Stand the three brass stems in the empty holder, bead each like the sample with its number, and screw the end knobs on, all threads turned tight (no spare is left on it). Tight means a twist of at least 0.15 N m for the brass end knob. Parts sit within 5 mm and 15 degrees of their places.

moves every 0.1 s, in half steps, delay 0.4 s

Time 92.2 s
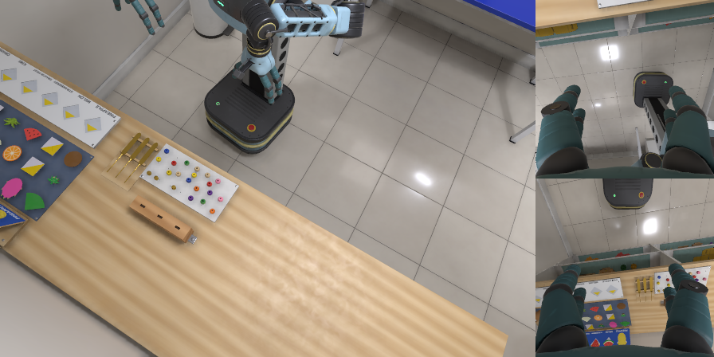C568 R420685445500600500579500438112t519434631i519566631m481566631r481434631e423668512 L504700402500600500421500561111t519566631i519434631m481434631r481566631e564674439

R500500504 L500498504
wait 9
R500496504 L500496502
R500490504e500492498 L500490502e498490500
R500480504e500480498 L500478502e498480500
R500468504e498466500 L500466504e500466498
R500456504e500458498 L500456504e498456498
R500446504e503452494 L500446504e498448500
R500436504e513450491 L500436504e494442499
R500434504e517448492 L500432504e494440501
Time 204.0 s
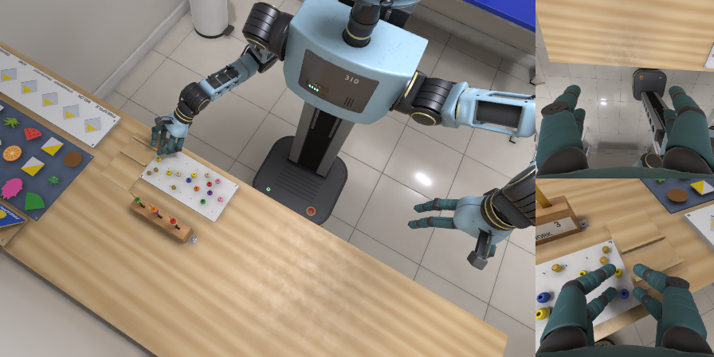C568 R427759379443570457440500580021t519481631i519519631m481519631r481481631e509735458 L597656287500600500411500546111t519566631i519434631m481434631r481566631e649631334

R509518509481500524500
R507518507486500519500
R502516502
R500512500
hold
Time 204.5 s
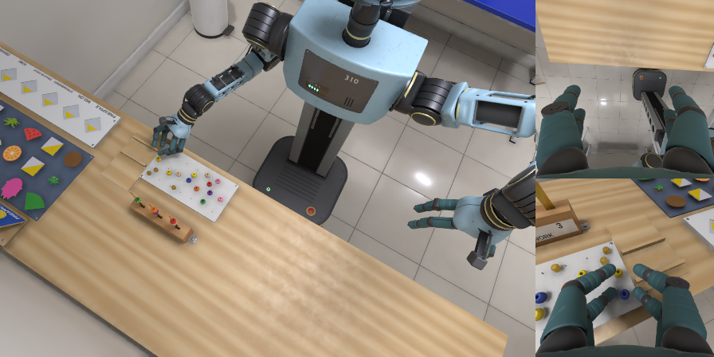C568 R428761379437560452440500580021t519481631i519519631m481519631r481481631e517733461 L597656287500600500411500546111t519566631i519434631m481434631r481566631e649631334

hold
hold
Rt500506500i500494500m500495500r500505500
R500500500
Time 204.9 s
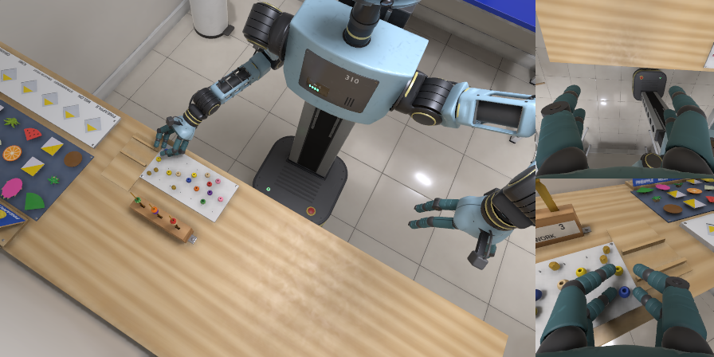C568 R428763379433554449440500580021t519481631i519519631m481519631r481481631e520733460 L597656287500600500411500546111t519566631i519434631m481434631r481566631e649631334

Rt500506500i500494500
Rt500506500i500494500m500495500r500505500
Rt500506500i500494500m500495500r500505500
Rt500506500i500494500m500500499r500500499
Rt500506500i500494500m500500499r500500499
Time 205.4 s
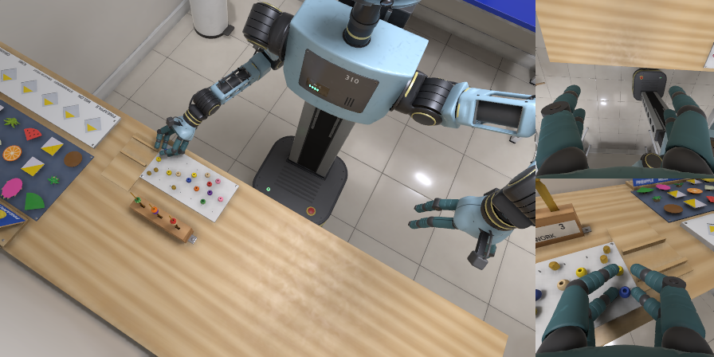C568 R428763379433554449440500580012t519486631i519514631m481516631r481484631e520733460 L597656287500600500411500546111t519566631i519434631m481434631r481566631e649631334

Rt500502498i500497498m500495498r500505498
Rt500505496i500492495m500488496r500512496
Rt500504497i500492495
Rt500501499i500497498m500494498r500507498
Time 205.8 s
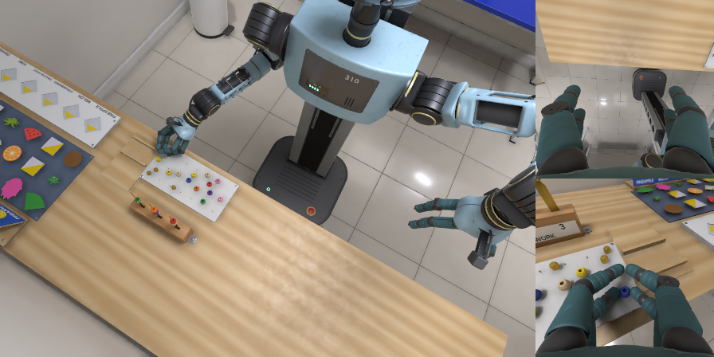C568 R428763379433554449440500580000t519493631i519508631m481515631r481485631e520733460 L597656287500600500411500546111t519566631i519434631m481434631r481566631e649631334

Rt500501500
hold
Ri500497499
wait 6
R498498502
R498494504
R498486502
R500466498e489498507
R501444490
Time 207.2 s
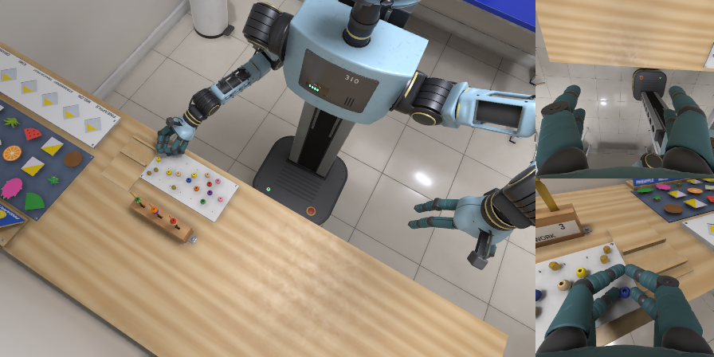C568 R428763379433554449440500580000t519494630i519507630m481514631r481485631e520733460 L597656287500600500411500546111t519566631i519434631m481434631r481566631e649631334

R500424464500496500500
R497412437500492500500
R495406413500488500500
R494406403500486500500e411532428
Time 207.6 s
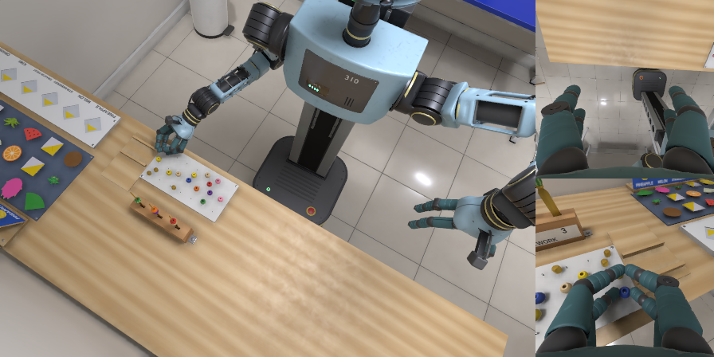C568 R428759379433554449439500580000t519494630i519507630m481514631r481485631e518733461 L597656287500600500411500546111t519566631i519434631m481434631r481566631e649631334

R495406399498478500500e395522428
R495406401498470500500e384508433
R495406401498460500500
R492408403500458500500
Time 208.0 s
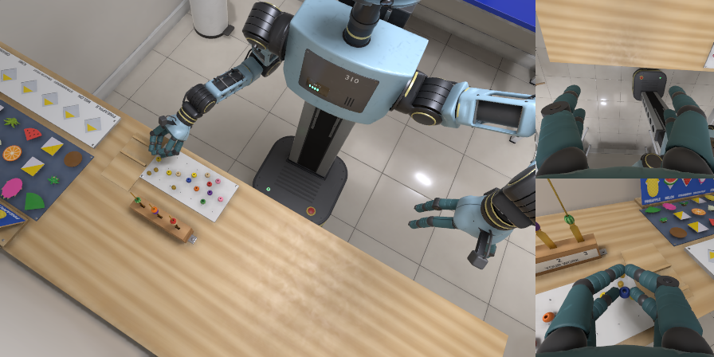C568 R427745368435554446436500577000t519494630i519507630m481514631r481485631e512736455 L597656287500600500411500546111t519566631i519434631m481434631r481566631e649631334

R484418404500462500500
R478430409500470500500
R474448425
R476466447
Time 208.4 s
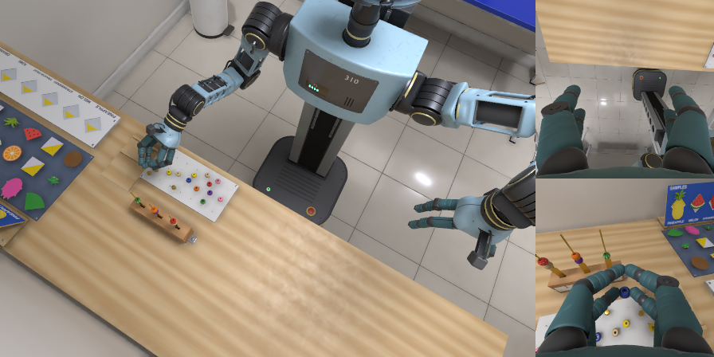C568 R427730350446554436423500564000t519494630i519507630m481514631r481485631e493739443 L597656287500600500411500546111t519566631i519434631m481434631r481566631e649631334

R483484470
R491498487
hold
R500504500
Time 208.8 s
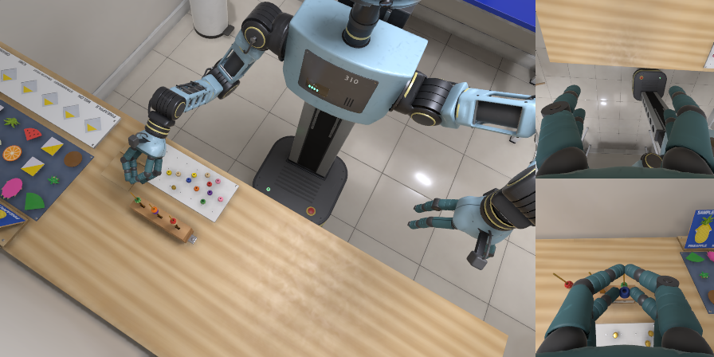C568 R423718334457555428414499551000t519494630i519507630m481514631r481485631e476734430 L596656287500600500411500546111t519566631i519434631m481434631r481566631e649631334

hold
hold
hold
hold
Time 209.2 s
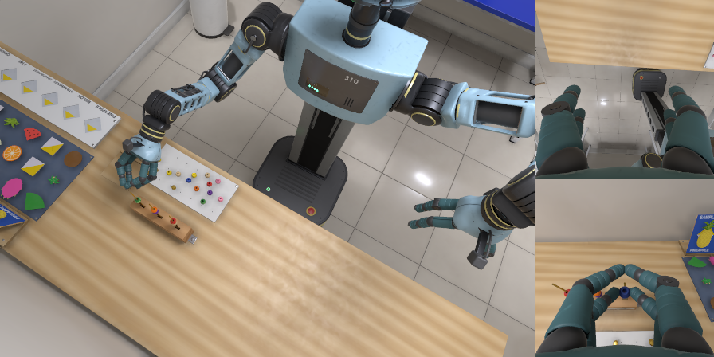C568 R421717331457554428414500551000t519494630i519507630m481514631r481485631e473733426 L597656287500600500411500546111t519566631i519434631m481434631r481566631e649631334

R491500487
R485502474
R483504472
R488508481
R495512493
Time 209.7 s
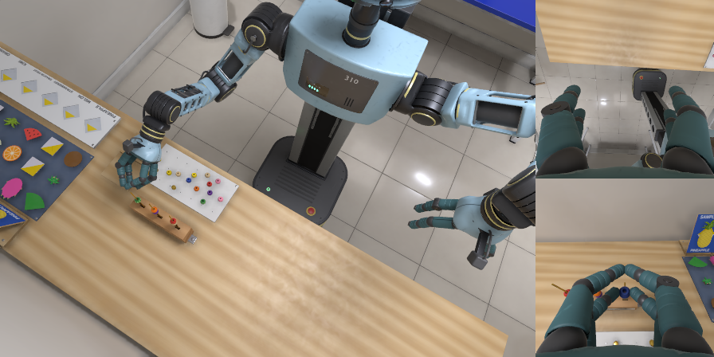C568 R421718331457554428414500551000t519494630i519507630m481514631r481485631e474733426 L597656287500600500411500546111t519566631i519434631m481434631r481566631e649631334

R498516500
R500526502
R500540502e510508517
R500556502
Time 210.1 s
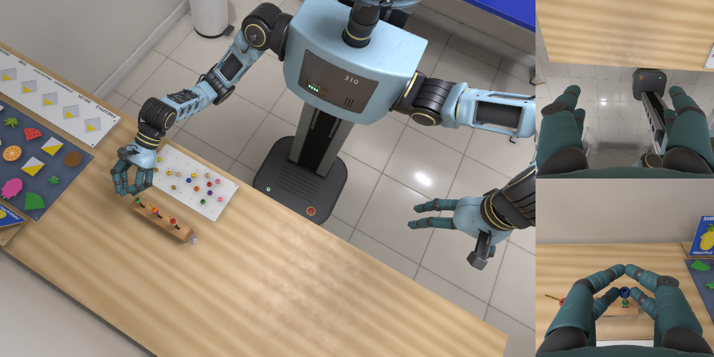C568 R419719327457555428414500551000t519494630i519507630m481514631r481485631e472732422 L596656287500600500411500546111t519566631i519434631m481434631r481566631e649631334

R500564502
R500562502
R502550502
R502530502
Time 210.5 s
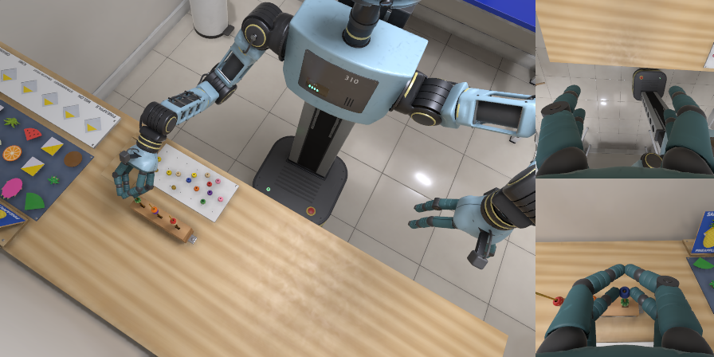C568 R418725327457554428414500551000t519494630i519507630m481514631r481485631e474734424 L597656287500600500411500546111t519566631i519434631m481434631r481566631e649631334

hold
hold
hold
Rr500506498
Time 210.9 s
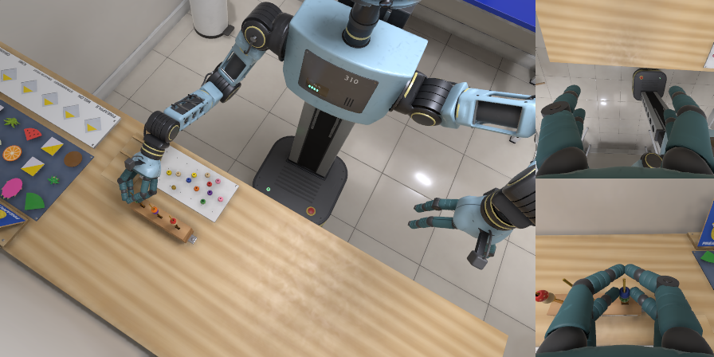C568 R418734326457554428414500551000t519494630i519507630m481514631r481485631e477735427 L597656287500600500411500546111t519566631i519434631m481434631r481566631e649631334

R500500504t500498500i500501500m500496499r500504499
R502500504t500492501i500507501m500501500r500499500
R505498509t500488501i500512501m500504500r500496500
R515498528m500505500r500496500
R526498553500498500500t500494500r500496500
R527510583504492496500m500502500r500498500
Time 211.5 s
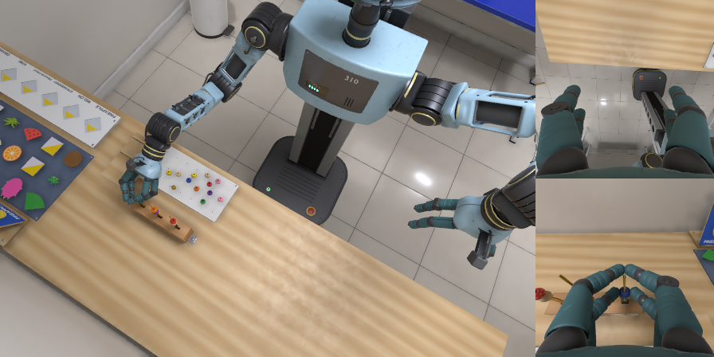C568 R418735327457554428414500551001t519491631i519508631m481515631r481485631e478736427 L597656287500600500411500546111t519566631i519434631m481434631r481566631e649631334

R523522603511484493500
R510538614517478492500
R500550615519474492500
R496556616508478497500
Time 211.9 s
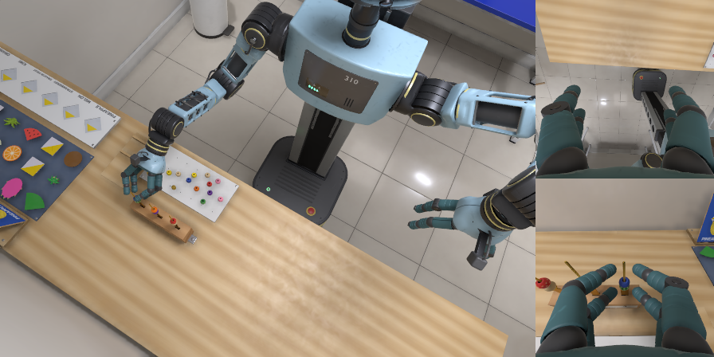C568 R421735332458554428414500550020t519481631i519518631m481519631r481481631e480736431 L596657287500600500411500546111t519566631i519434631m481434631r481566631e649631334

R494558616496482502500
R496558610485488504500
R496558598483494506500
R497558568485498504500
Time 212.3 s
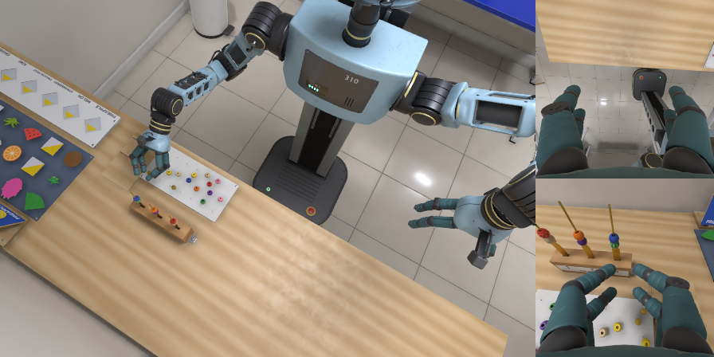C568 R423742351469562428408500539022t519481631i519519631m481519631r481481631e481734447 L597656287500600500411500546111t519566631i519434631m481434631r481566631e649631334

R498554540e530492523
R499538514
R500522504
R500510500
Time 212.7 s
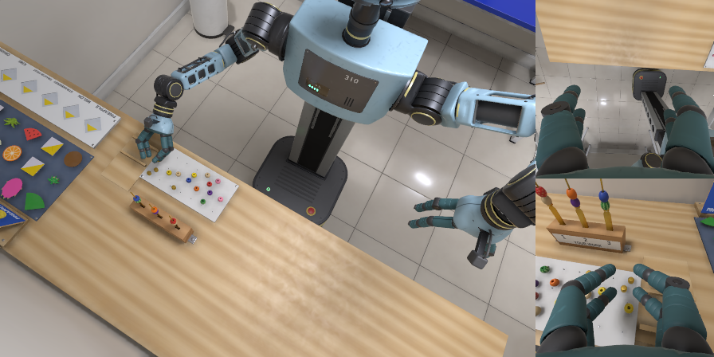C568 R423752368473556422405500533022t519481631i519519631m481519631r481481631e491731463 L597656287500600500411500546111t519566631i519434631m481434631r481566631e649631334

hold
hold
hold
hold
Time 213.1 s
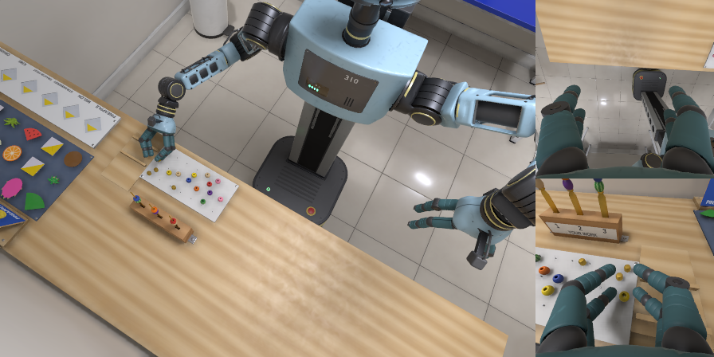C568 R422759371473554420405500533022t519481631i519519631m481519631r481481631e495730465 L596656287500600500411500546111t519566631i519434631m481434631r481566631e649631334

R502514502500490500500
R504526504500480502500
R502530504500482500500
R500522502
R500512500500496500500
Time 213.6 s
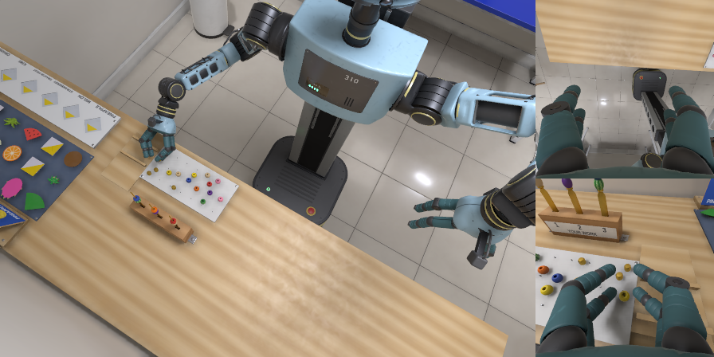C568 R422759371473554420405500533022t519481631i519519631m481519631r481481631e495730465 L596656287500600500411500546111t519566631i519434631m481434631r481566631e649631334

hold
hold
hold
hold
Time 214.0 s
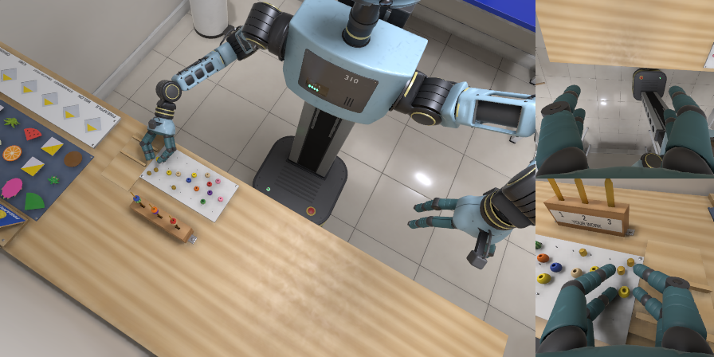C568 R423763371480554418403500524022t519481631i519519631m481519631r481481631e492729465 L596656287500600500411500546111t519566631i519434631m481434631r481566631e649631334

R502500500t500505500i500494500m500495500r500504500
hold
Rt500505500i500494500m500499500r500505500
Rt500505500i500494500m500500499r500505500
Rt500505500i500494500r500505500
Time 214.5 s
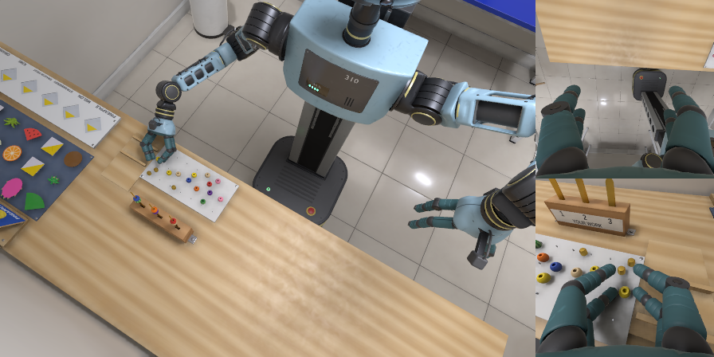C568 R423763371480554418403500523020t519482631i519518631m481519631r481481631e492729465 L597656287500600500411500546111t519566631i519434631m481434631r481566631e649631334

Rt500505500i500494500r500505500
Rt500506500i500494500r500505500
Rt500505500i500495500r500505500
Rt500502499i500497499m500497500r500503499
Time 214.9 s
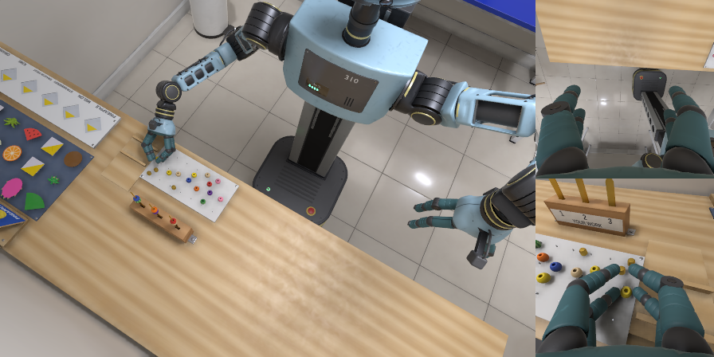C568 R423763371480554418403500523006t519488631i519511631m481519631r481487631e492729465 L596656287500600500411500546111t519566631i519434631m481434631r481566631e649631334

Rt500504497i500492495m500491497r500509496
Rt500502498i500495497m500495498r500505497
Ri500496498m500495499
Rm500496499r500504498
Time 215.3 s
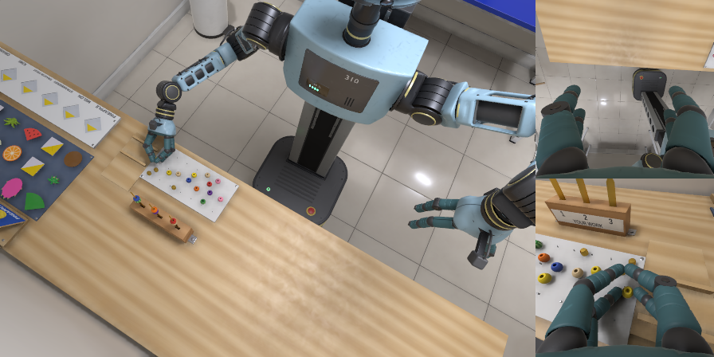C568 R423763371480554418403500523000t519493632i519507632m481520631r481489632e492729465 L597656287500600500411500546111t519566631i519434631m481434631r481566631e649631334

Rt500502499
hold
hold
hold
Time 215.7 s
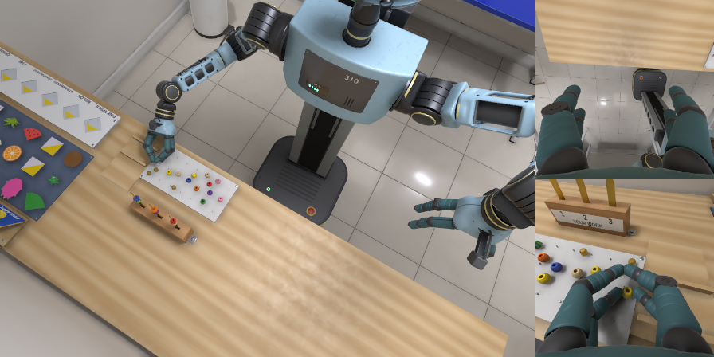C568 R423763371480554418403500523000t519493631i519506631m481519631r481489631e492729465 L597656287500600500411500546111t519566631i519434631m481434631r481566631e649631334

hold
R500494502
R500484500
R502464496
R509444489500502500500
R526428463500508500500
R545422436500512500500
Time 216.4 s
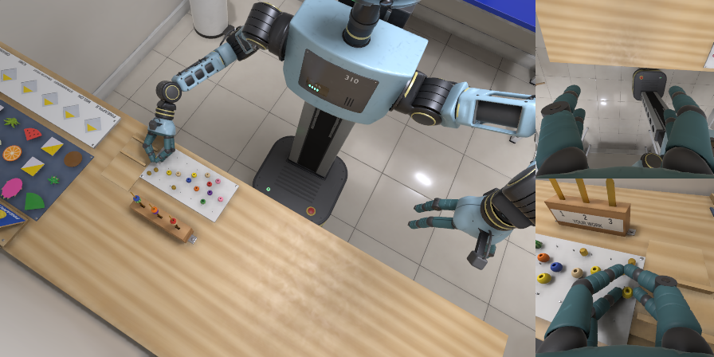C568 R423763371480554418403500523000t519493630i519506631m481519631r481489631e492729465 L596656287500600500411500546111t519566631i519434631m481434631r481566631e649631334

R560422414500516500500t500501499i500497498
R567424405498516500500
R569424401498518500500
R567424403498518500500
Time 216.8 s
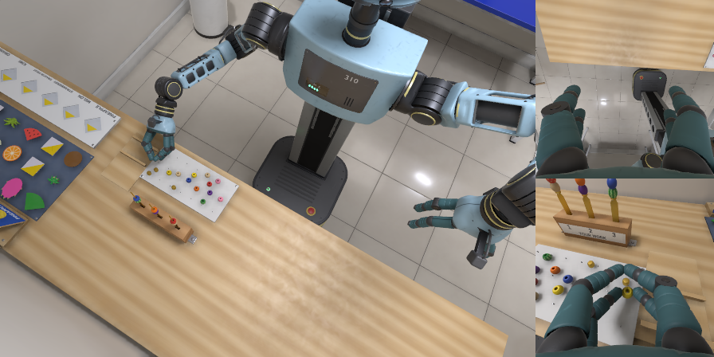C568 R425754367478554419403500526000t519493630i519506631m481519631r481489631e492728466 L596656287500600500411500546111t519566631i519434631m481434631r481566631e649631334

R567422403498518500500t500502500i500497499
R567422403500518500500
R567424403500518500500
R563424402500516502500
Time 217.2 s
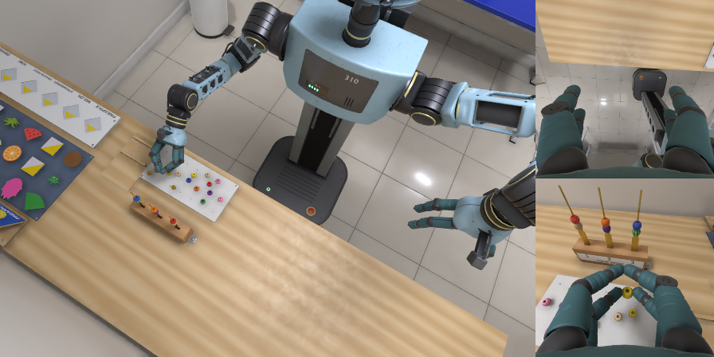C568 R438740349469554422407500537000t519492630i519506630m481519631r481489631e493736453 L597656287500600500411500546111t519566631i519434631m481434631r481566631e649631334

R544430404498514502500t500502499
R522436408498510500500
R500452426498506500500
R488468446
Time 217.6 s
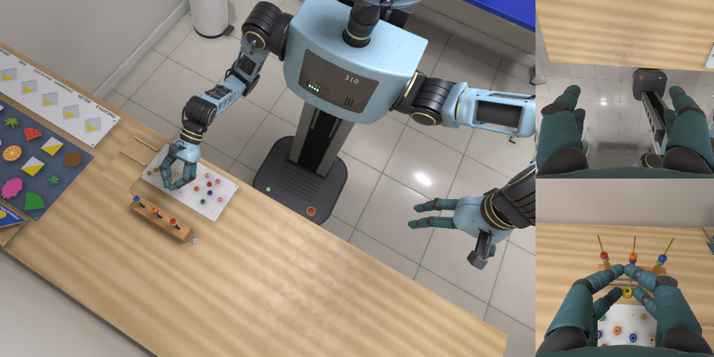C568 R449727331461555426411500546000t519492631i519506630m481519631r481489631e493741431 L597656287500600500411500546111t519566631i519434631m481434631r481566631e649631334

R485486470
R491498487
hold
R498504502
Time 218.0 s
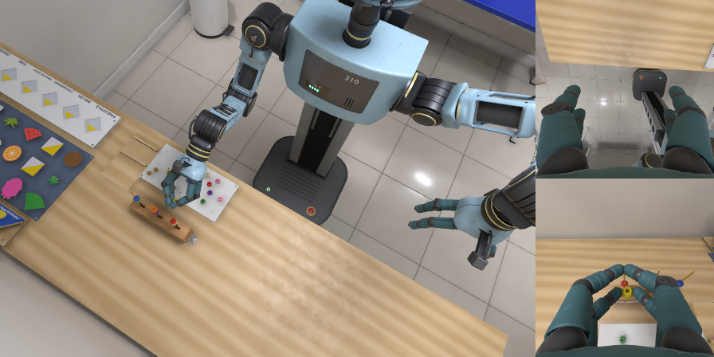C568 R451718317457554428414500551000t519493630i519506630m481519631r481489631e491738413 L597657287500600500411500546111t519566631i519434631m481434631r481566631e649631334

hold
hold
hold
hold
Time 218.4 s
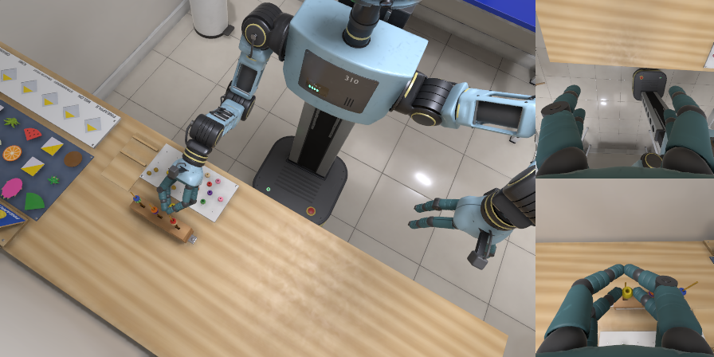C568 R450718315457554427414500551000t519493630i519506630m481519631r481489631e490738411 L597656287500600500411500546111t519566631i519434631m481434631r481566631e649631334

R493500487
R487502472
R485504470
R490506479
R495510491
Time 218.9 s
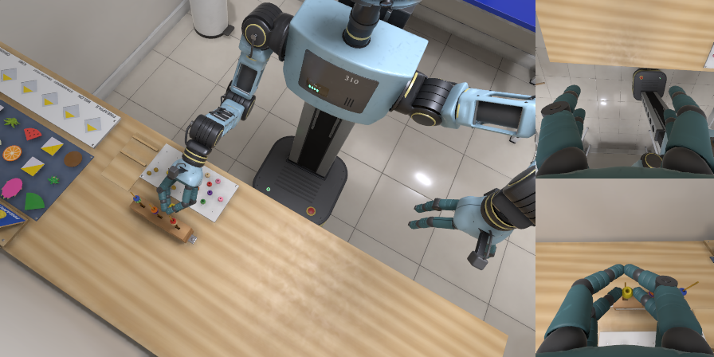C568 R449718315457554427414500551000t519493630i519506630m481519631r481489631e490738411 L597656287500600500411500546111t519566631i519434631m481434631r481566631e649631334

R498516500
R500534502
R500552502
R500560500e509510529
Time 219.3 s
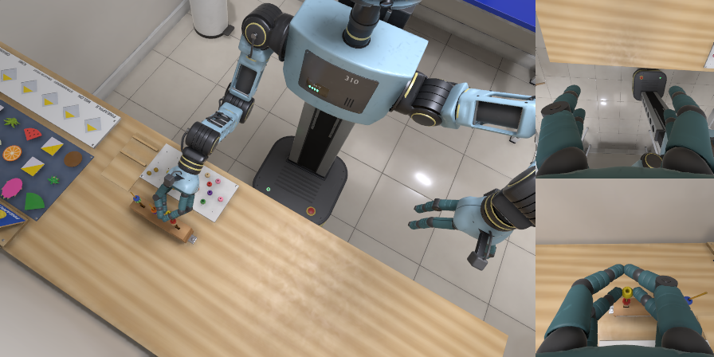C568 R447719310457554427414500551000t519493630i519506630m481519631r481489631e489737408 L597657287500600500411500546111t519566631i519434631m481434631r481566631e649631334

R498558502
R498540502
hold
hold
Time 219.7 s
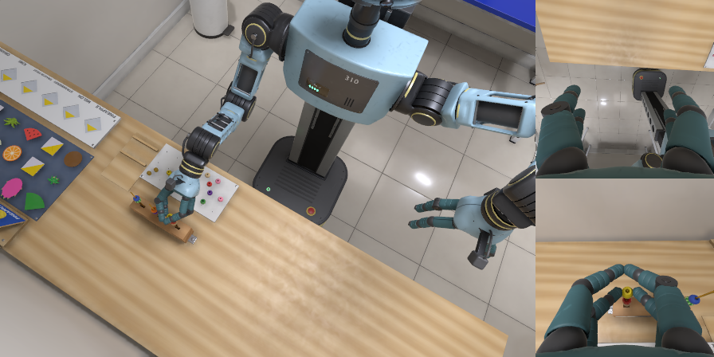C568 R447727310457554427414500551000t519493630i519506630m481519631r481489631e491738411 L597656287500600500411500546111t519566631i519434631m481434631r481566631e649631334

hold
hold
R502500504t500501500i500498499r500503499
Rt500496501i500504500m500498500r500499500
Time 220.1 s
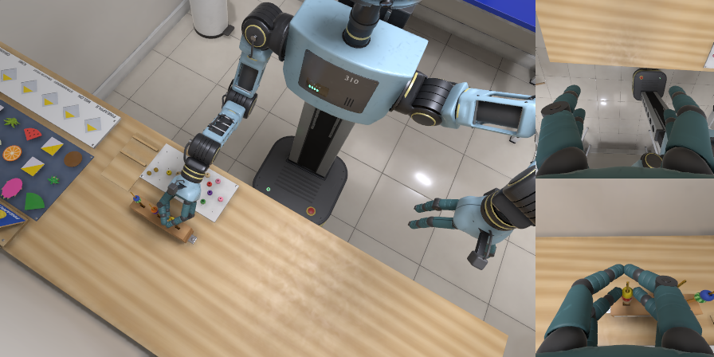C568 R447732310457554427414500551000t519493630i519506630m481519631r481489631e492739414 L597656287500600500411500546111t519566631i519434631m481434631r481566631e649631334

R501500506t500490500i500511500m500499500r500494500
R503498510t500489500i500512500m500501500r500492500
R515496530t500492500i500510501r500493500
R528496553502498498500m500501500
R536506576508490497500r500498500
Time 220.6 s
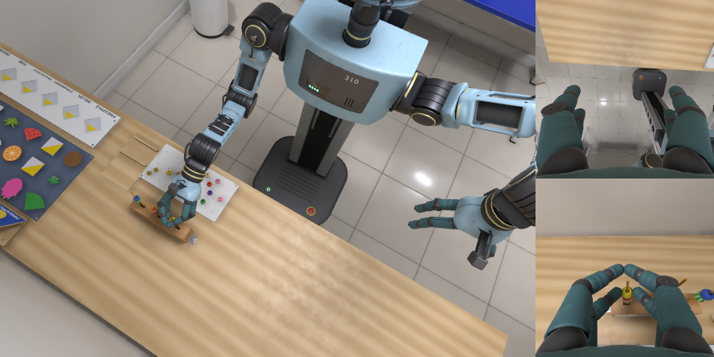C568 R447732310457554427414500551004t519489631i519509630m481519631r481487631e492739414 L597656287500600500411500546111t519566631i519434631m481434631r481566631e649631334

R537518588515480494500i500501500e496506578
R533532588521470490500e480498578
R525538581525466489500e470492571
R524544579527464489500
